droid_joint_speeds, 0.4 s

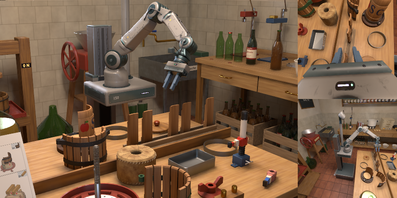R joints -35 40 -40 89 -16 53 90, 643 -53 268, 13 -60 -79, -98 -21 0, 33. Torso joints 542. Base. Camera 1958 -1068 681, -79 55 -27, 57 82 0

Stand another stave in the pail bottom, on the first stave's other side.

[0.01, 0.38, 0.03, -0.38, 0.22, 0.36, 0.38, 0.70, 0.000, 0.000, 0.000, 0.000]
